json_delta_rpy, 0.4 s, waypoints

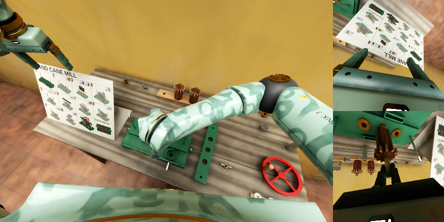R 380 61 195, 62 16 -77, -25 97 0, 13. L 484 426 340, 15 1 -99, -1 100 1, 110. Base. Camera 125 5 621, 57 3 -82, 6 -100 0

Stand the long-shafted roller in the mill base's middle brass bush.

{"right": {"position": {"x": 0.0, "y": -1.5, "z": -15.9}, "rotation": {"roll": 0.0, "pitch": 0.0, "yaw": 0.5}, "grip": 0.00}, "left": {"position": {"x": -0.1, "y": -0.1, "z": 0.0}}, "base": {"forward": -0.2, "left": 0.0, "turn_left": 0.0}}
